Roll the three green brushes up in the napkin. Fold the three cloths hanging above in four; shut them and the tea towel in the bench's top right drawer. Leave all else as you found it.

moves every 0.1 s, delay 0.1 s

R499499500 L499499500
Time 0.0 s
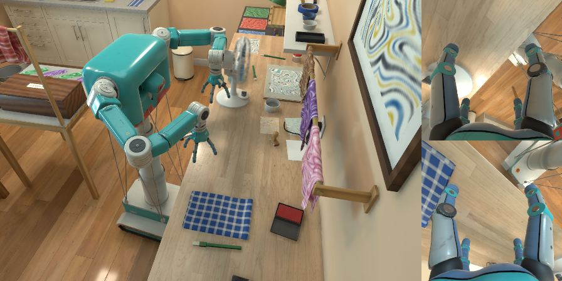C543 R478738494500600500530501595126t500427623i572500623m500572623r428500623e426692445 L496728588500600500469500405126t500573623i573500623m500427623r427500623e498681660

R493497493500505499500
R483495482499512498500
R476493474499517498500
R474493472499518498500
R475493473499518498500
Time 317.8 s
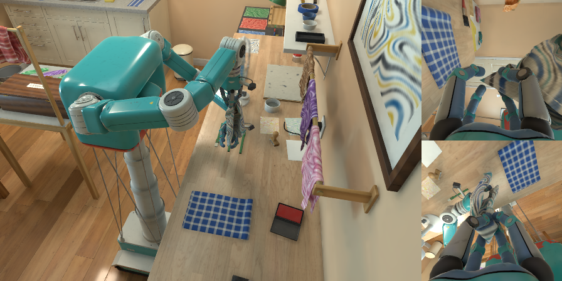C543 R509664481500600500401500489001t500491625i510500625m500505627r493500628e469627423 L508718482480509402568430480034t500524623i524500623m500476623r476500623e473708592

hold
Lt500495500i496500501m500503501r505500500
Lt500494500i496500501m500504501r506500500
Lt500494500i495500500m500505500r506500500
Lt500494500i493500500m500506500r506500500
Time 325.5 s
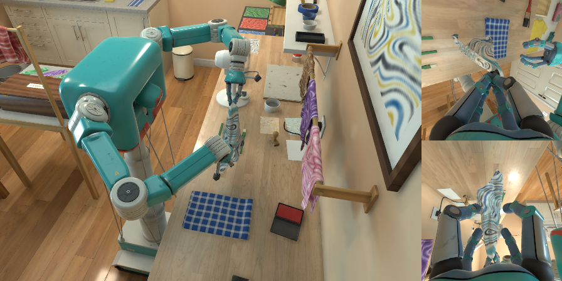C543 R503702452514574566441453565050t500468623i532500623m500532623r468500623e438666375 L513680503489585448558463427000t500506625i506500628m500493625r493500628e499647600

R499525501514500497500t500503499i496500499m500496499r504500499e485528501
R499525501514500497500t500501500i499500500m500499500r500500501
R499525502514500497500t500502499i496500499m500496499r504500499
R499518502510500498500t500506498i490500497m500490497r510500497
Rt500500501i499500500m500499500r501500500
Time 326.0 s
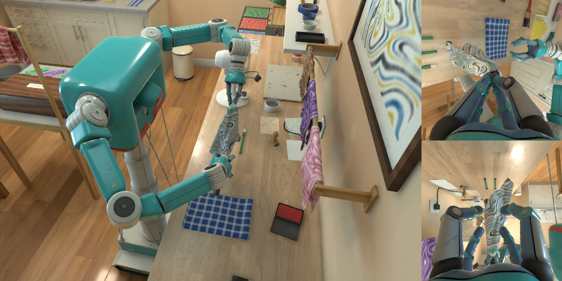C543 R503716453516554582439440552041t500472622i527500622m500527622r472500623e430681376 L513680503489585448558463427000t500506625i506500628m500493625r493500628e499646600

Ri503500501m500503501r497500501
hold
hold
hold
R499499500
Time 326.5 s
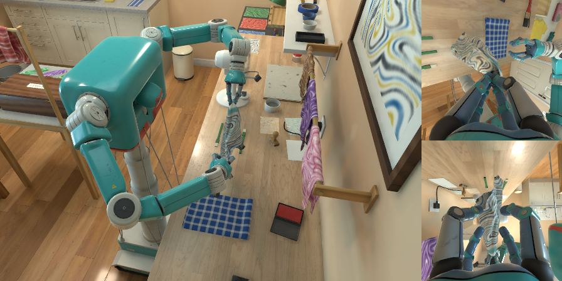C543 R503716453517553583438440551043t500472623i528500623m500528623r472500623e429684377 L513680503489585448558463427000t500506625i506500628m500493625r493500628e499646600

hold
hold
hold
hold
hold
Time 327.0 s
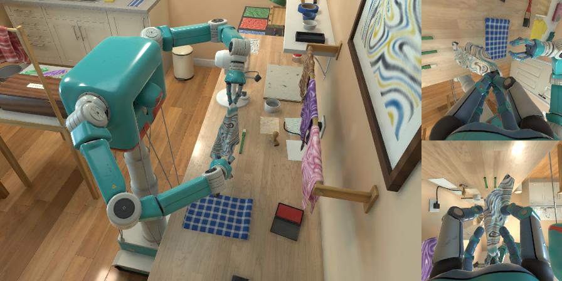C543 R503716453517553583438440551043t500472623i528500623m500528623r472500623e429684377 L513680503489585448558463427000t500506625i506500628m500493625r493500628e499646600

hold
hold
hold
hold
hold
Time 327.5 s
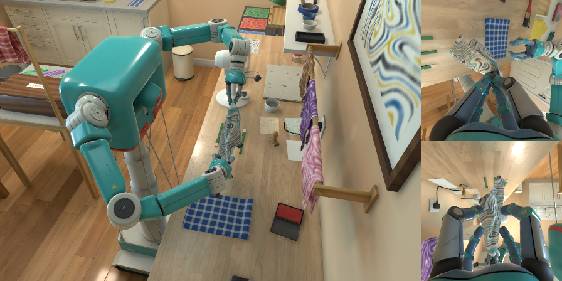C543 R503716453517553583438440551043t500472623i528500623m500528623r472500623e429684377 L513680503489585448558463427000t500506625i506500628m500493625r493500628e499646600

hold
hold
hold
hold
hold
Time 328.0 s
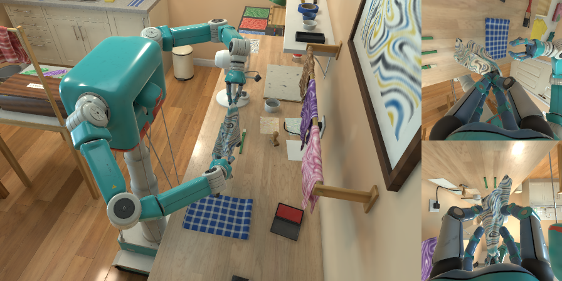C543 R503716453517553583438440551043t500472623i528500623m500528623r472500623e429684377 L513680503489585448558463427000t500506625i506500628m500493625r493500628e499646600

hold
hold
hold
hold
hold
